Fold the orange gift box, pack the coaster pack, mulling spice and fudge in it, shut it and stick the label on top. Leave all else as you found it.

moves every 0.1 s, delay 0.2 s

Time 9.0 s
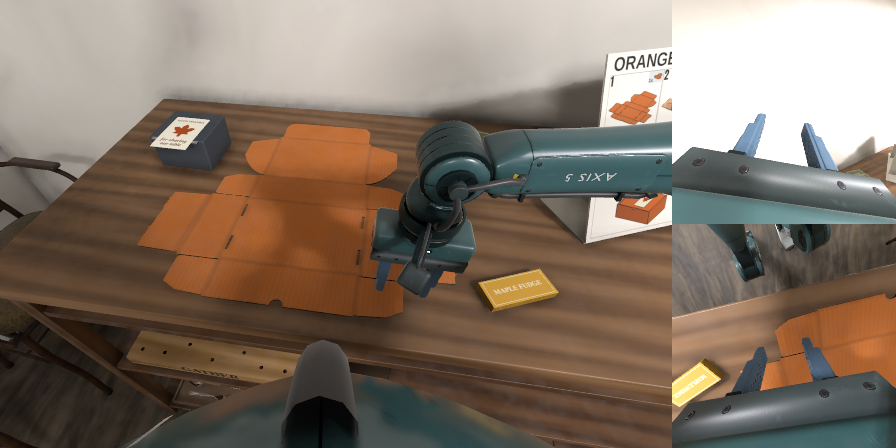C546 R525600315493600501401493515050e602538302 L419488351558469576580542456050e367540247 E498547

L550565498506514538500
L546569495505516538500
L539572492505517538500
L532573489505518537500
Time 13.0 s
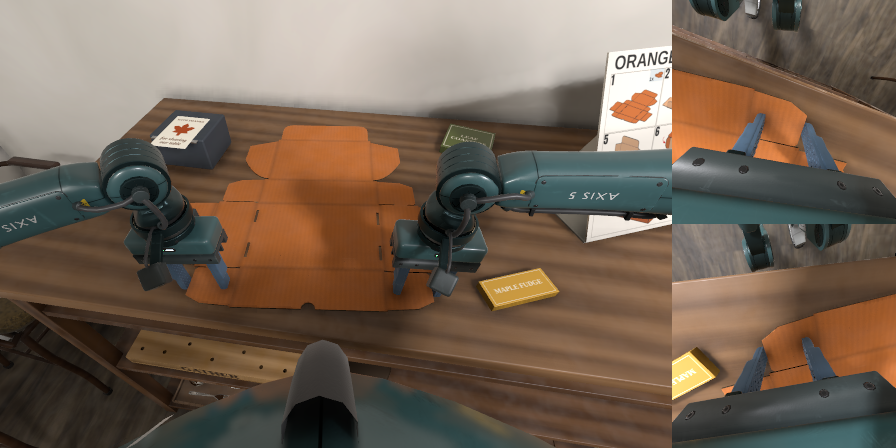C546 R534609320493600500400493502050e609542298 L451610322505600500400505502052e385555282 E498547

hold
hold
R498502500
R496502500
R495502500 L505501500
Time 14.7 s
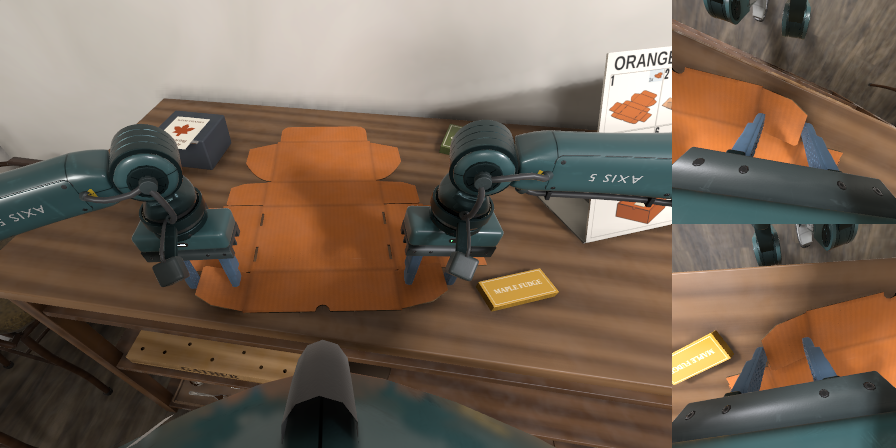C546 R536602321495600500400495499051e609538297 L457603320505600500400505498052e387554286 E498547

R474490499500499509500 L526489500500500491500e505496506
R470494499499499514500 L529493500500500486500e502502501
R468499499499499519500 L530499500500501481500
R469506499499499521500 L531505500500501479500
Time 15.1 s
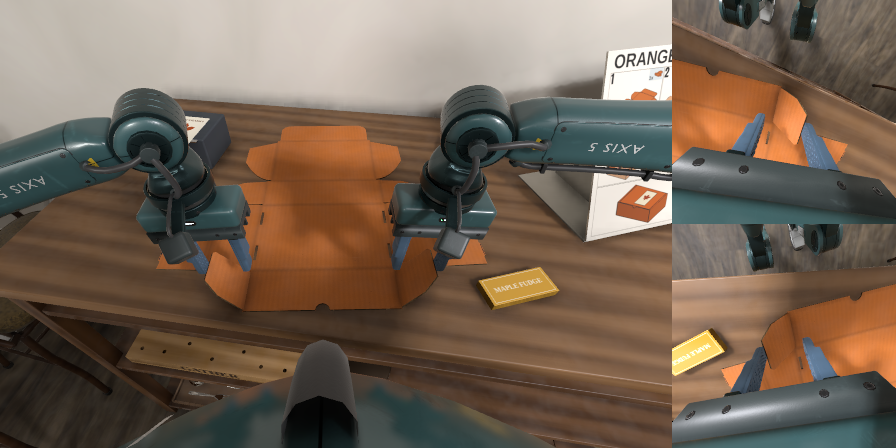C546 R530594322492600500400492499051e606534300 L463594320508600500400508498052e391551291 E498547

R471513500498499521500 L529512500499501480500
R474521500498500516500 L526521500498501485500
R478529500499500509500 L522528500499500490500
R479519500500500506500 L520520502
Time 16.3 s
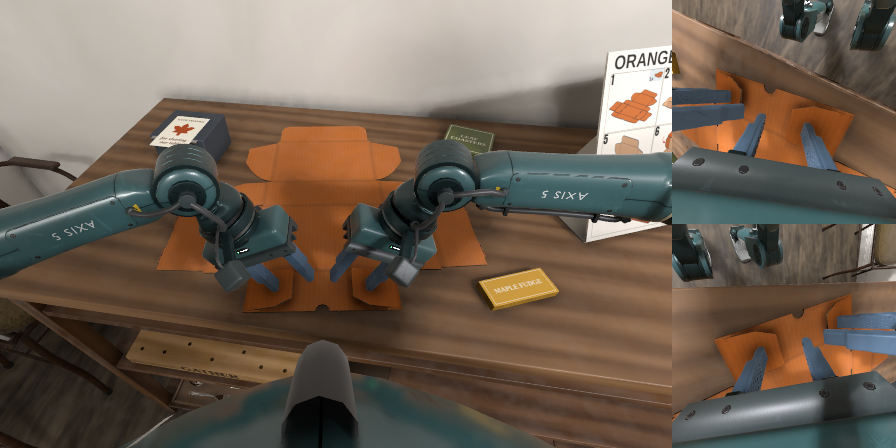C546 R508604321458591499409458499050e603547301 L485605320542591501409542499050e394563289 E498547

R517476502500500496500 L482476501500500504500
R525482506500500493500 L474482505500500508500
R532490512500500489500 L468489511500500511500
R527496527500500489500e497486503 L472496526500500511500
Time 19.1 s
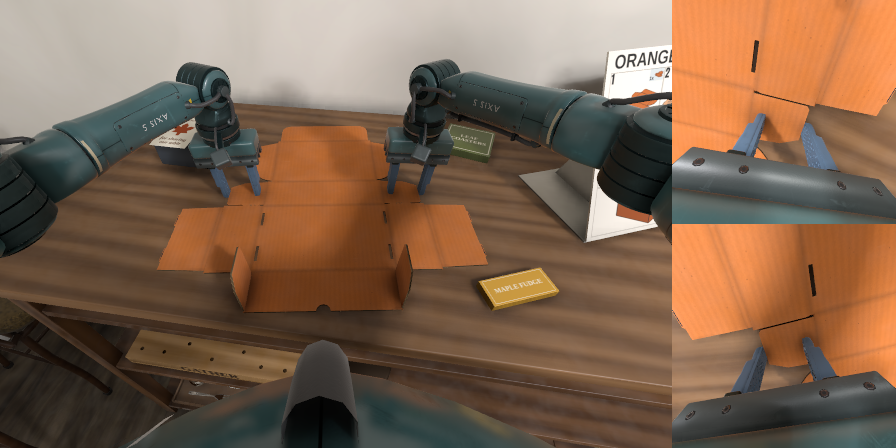C546 R537609377495600500400495500051e578544313 L455610375505600500400505498051e419552307 E498547

R494492499 L506492500500500498500
R493488499 L507488500
R491485499 L508485500
R489483500 L510483500
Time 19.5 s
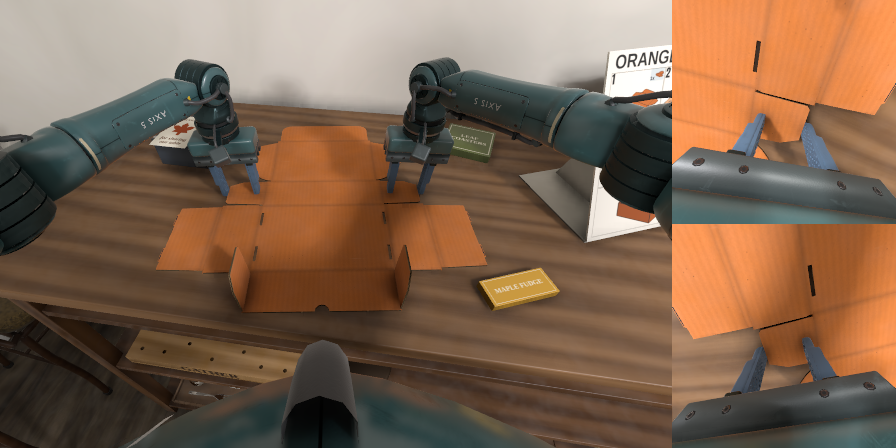C546 R537608377495600500400495500051e578543313 L455608375505600500400505497051e419551307 E498547

R486482500 L514482500
R483482499 L518482500
R478485499500499505500 L522485500500500496500
R474489499500499508500 L526489500500500492500
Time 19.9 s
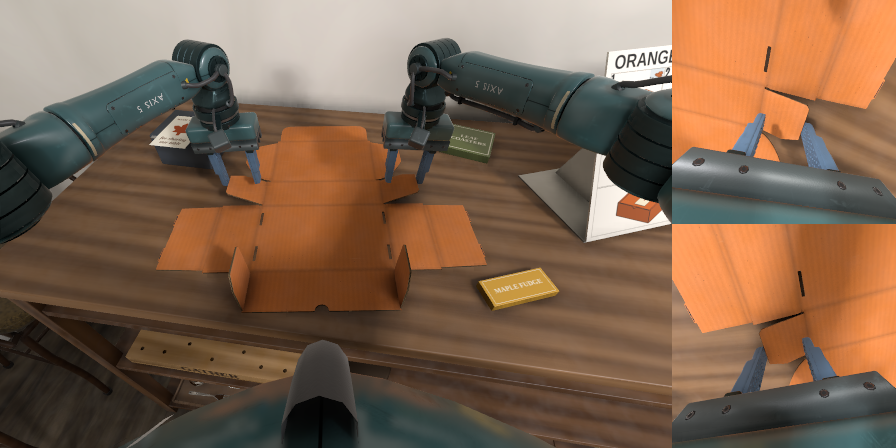C546 R535600377495600500400495500051e577540314 L457601375505600500400505497052e420548308 E498547

R470493499499499513500 L529494500500501486500
R467498499499499518500 L532499500500501482500
R467505499499500521500 L532505501500501480500
R469513499499500520500 L530512501499500480500
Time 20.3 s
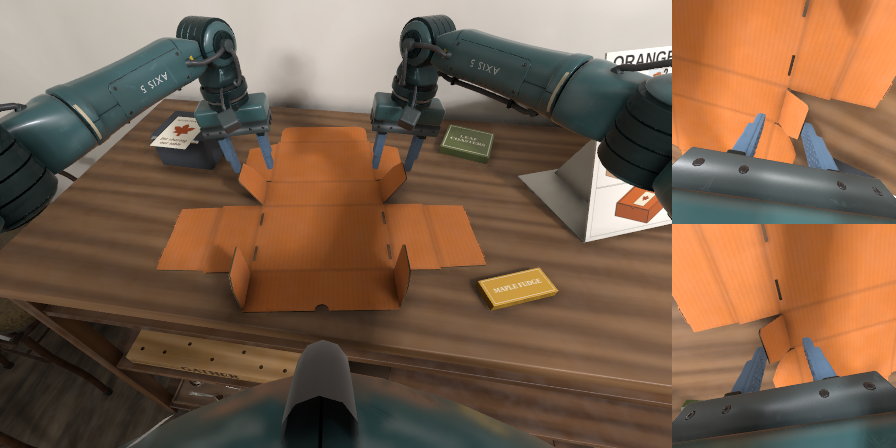C546 R527592378486599500401486500051e575538315 L465593376514599501401514497051e422546310 E498547

R473522500498500515500 L526522501499500485500
R479530500498500509500 L521529501499500491500
R479522501 L521522502
R483513498 L516513500
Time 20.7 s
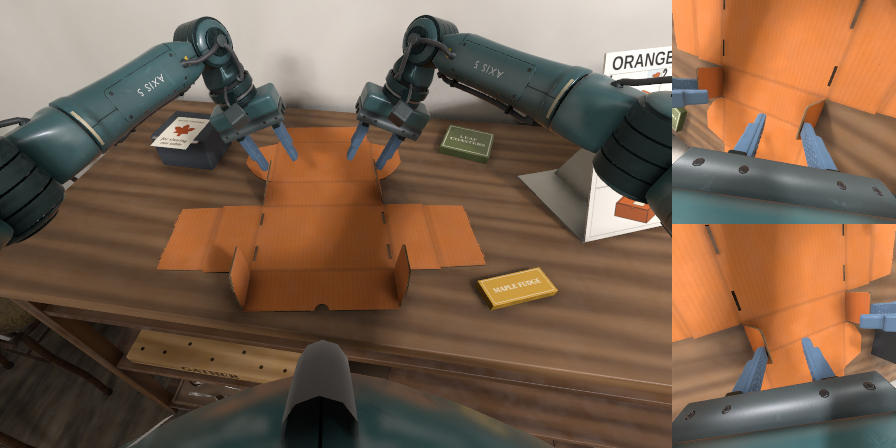C546 R514595377461592499408461500050e575545314 L478596375539592501408539498050e423553308 E498547

R489515498 L511515500500500499500
R495517500 L505517501
R499512501 L501512500
R500506501 L500506500
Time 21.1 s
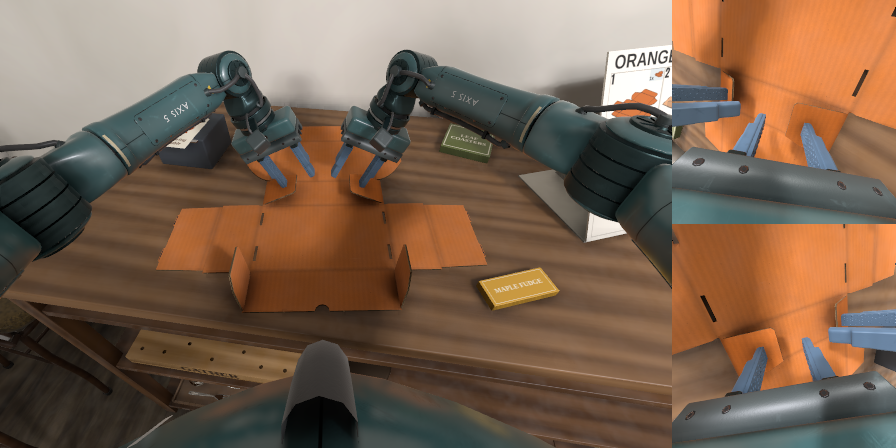C546 R507602377458591499409458500050e571549314 L484603376542591501409542498050e427556309 E498547

hold
L500504500
hold
hold
R504496501500500500536 L495495500499500501500
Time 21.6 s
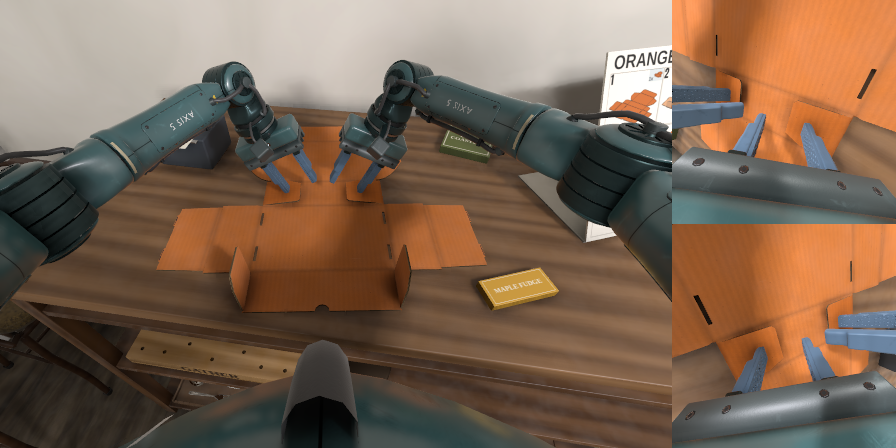C546 R507604377458591499409458500049e571549314 L484605376542591501409542498050e427556309 E498547

R508487501500500499500 L491485499499500502500
R514477501500500497500e510482500 L487475499500500503500
R516471500500500496500 L484470499500500504500
R522469500500500494500 L477468498500500507500
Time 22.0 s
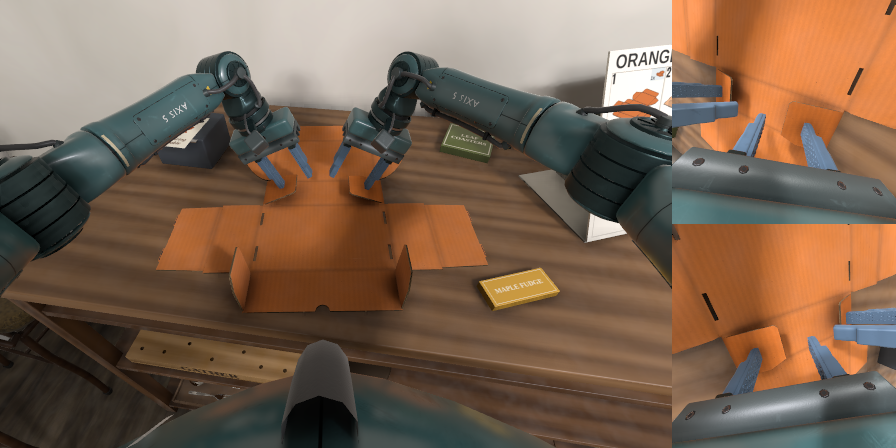C546 R509600377459591499409459500069e572548314 L482600375540592500408540498050e426554308 E498547

R528471497500501492500 L473469496499498509500
R527475485497509492500 L480476492496488506500
R521483472495518493500 L493486489493479502500
R516489464494523494500 L500492487491474499500
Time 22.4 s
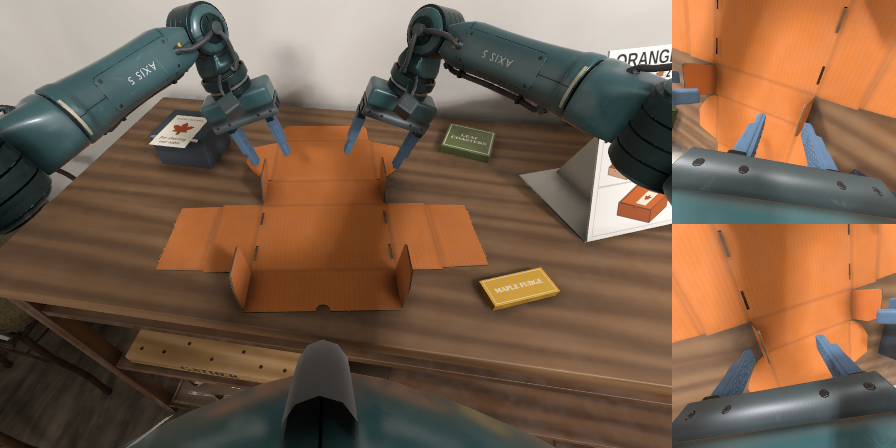C546 R520587375469595500405469503085e578538314 L472587374530595501405530494050e421546309 E498547

R514492459493526495500 L503494486491472498500
R512493457493528496500 L505496486491472499500
R512493457493528496500 L507498487490471499500
R510496458492527496500 L509501487490471498500
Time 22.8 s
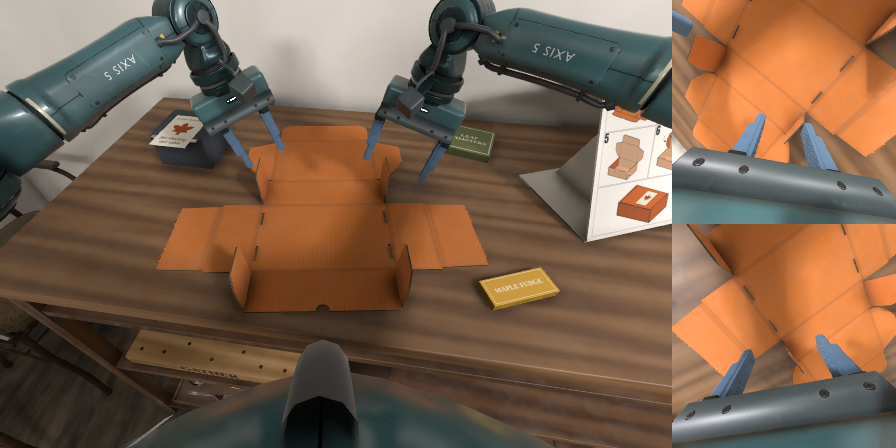C546 R528581357478597502413479544085e596532306 L472583368530595501418526449050e414545306 E498547

R506498460493527496500 L511504488490472497500
R501500464494528497500 L516509489490473496500
R499502469496528498500 L520513490489473495500
R497505471496529499500e507494494 L522516492489472495500
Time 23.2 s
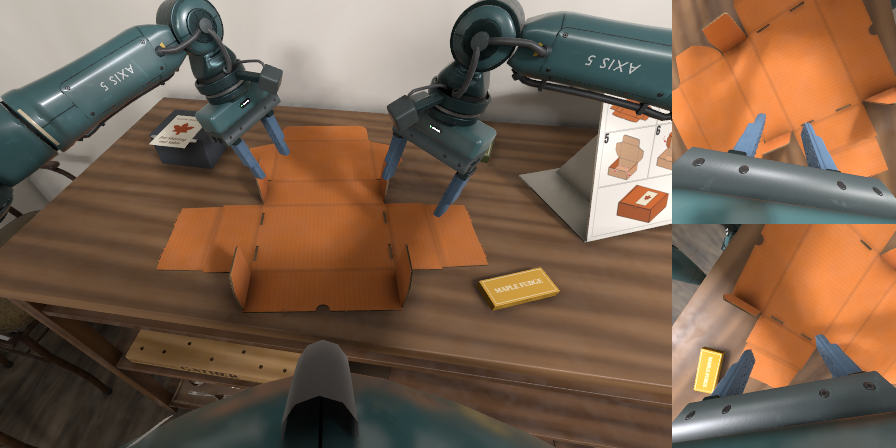C546 R530580341483599501434488574085e603530302 L476584363533595500444520419050e413547305 E498547

R495505472496529499500 L522516493489473495500
R494505473497528499500 L520517493489473495500
R495509474497527498500 L517520495490475496500
R496517479497522498500 L512529497494485497500
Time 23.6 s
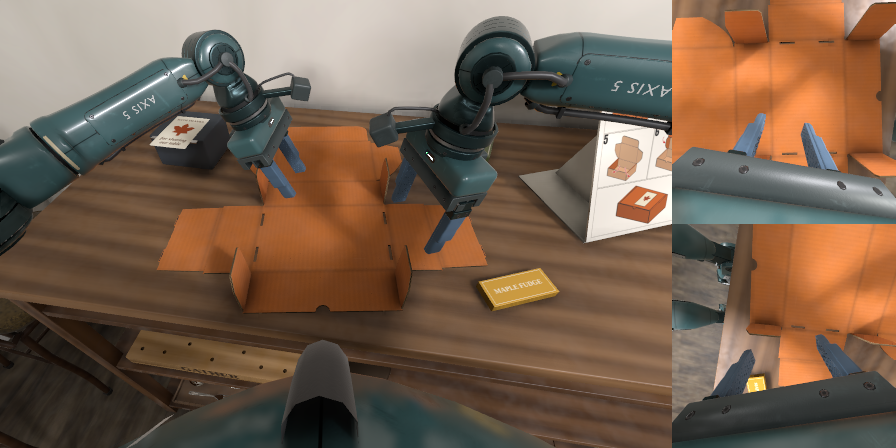C546 R529582328485599503471493596085e606528299 L486591359539592500483507402050e414553305 E498547

R497526485498515498500 L507537498498494499500
R498534493499507497500 L503536499
R499537499500502497500 L500530500
R499533501500500498500 L498525500
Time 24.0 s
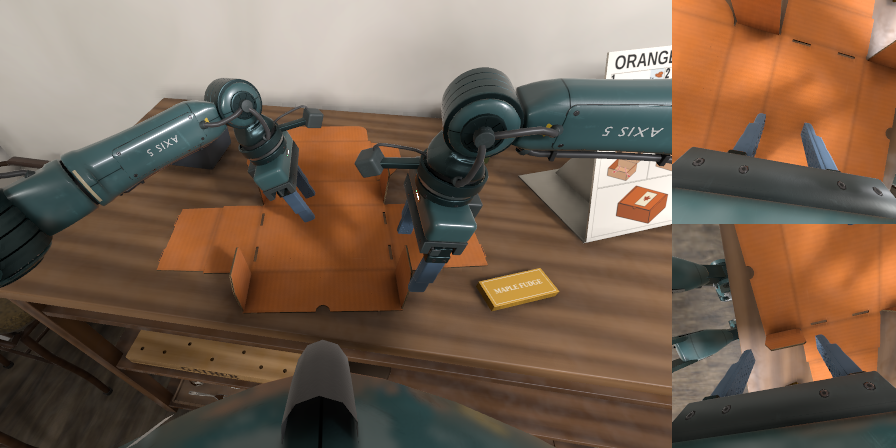C546 R527591320489599503500497600085e606529299 L490604358542591501503499400050e415560304 E498547

R500524501500500498500 L498522500
R500513502 L498524500
hold
hold
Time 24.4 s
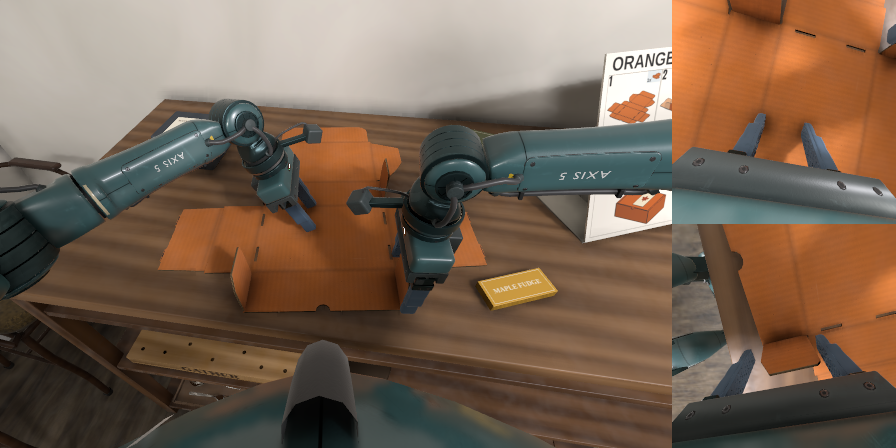C546 R527604321493600504500496600085e603536303 L490609359544590501503500400051e416563304 E498547

hold
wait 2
R500501504
hold
hold
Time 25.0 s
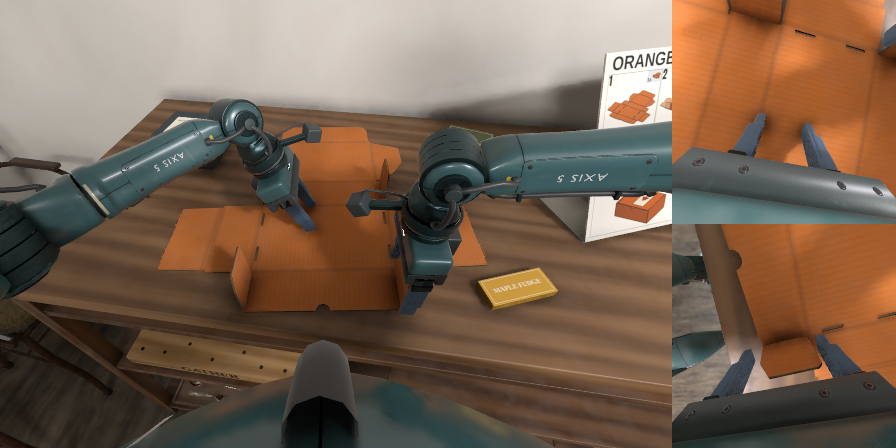C546 R527604321493600504500496600085e603536303 L490609359544590501503500400051e416563304 E498547

hold
R500494510502499500500
R501487517504499500500e499489500
R501482520507500500500
R500479521510501500500
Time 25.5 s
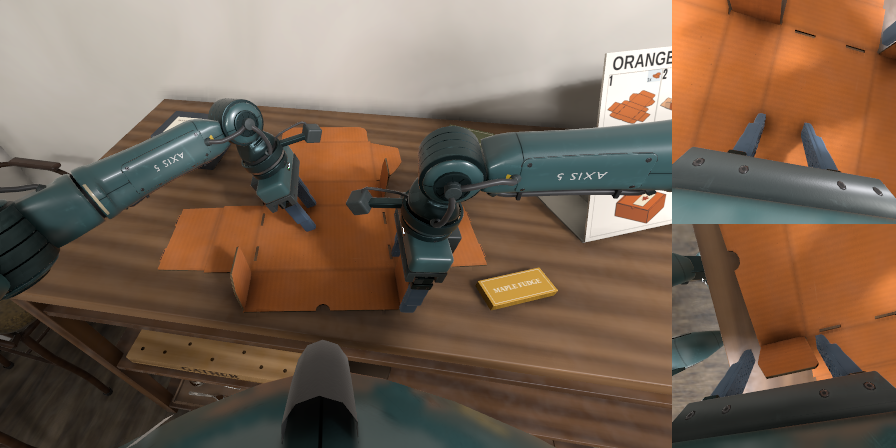C546 R527603323493600505500495600085e602536303 L490609359544590501503500400051e416563304 E498547

R500481526509501500500
R500485530506501500500 L498524498500501502500
R500490534
R500497536501500500500
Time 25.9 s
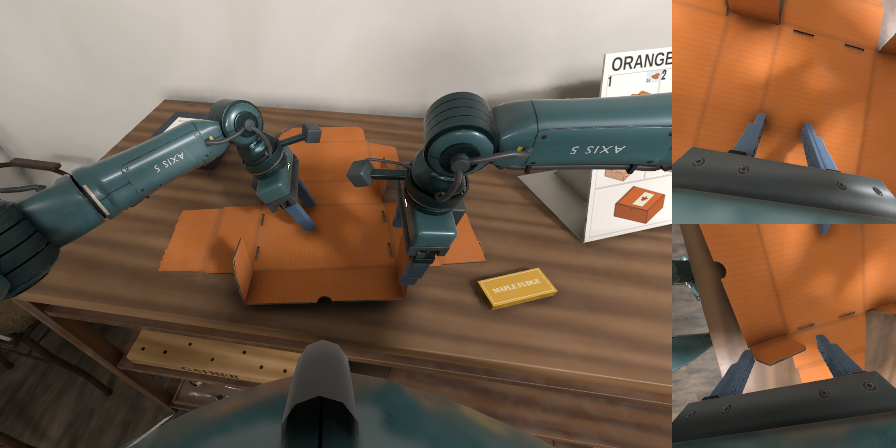C546 R527594330493599515500484599087e603531303 L490609359544590502504500400050e416563304 E498547

R500505535499500500500
R499510532499500500500
R494505519501500500500
R487498502503501501500
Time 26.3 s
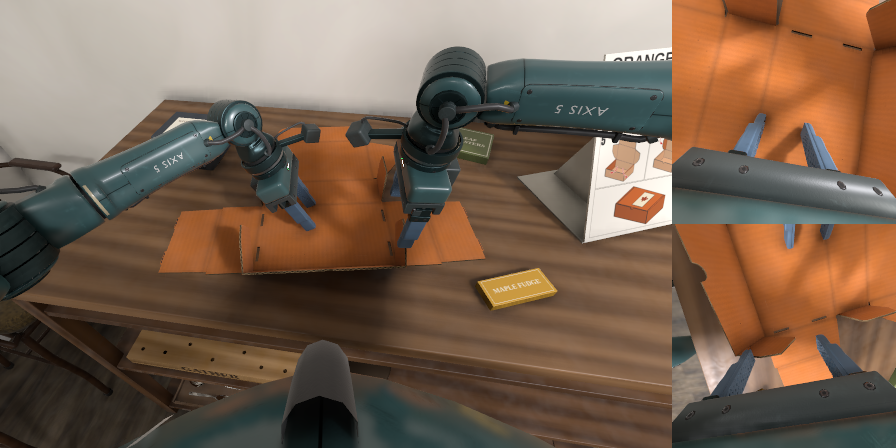C546 R527589342493599514500486599086e599529305 L490609360544590502503500400050e416563304 E498547

R479496483505501505500
R474500468505501508500e505497497
R473509463504501508500
R475518464504501505500
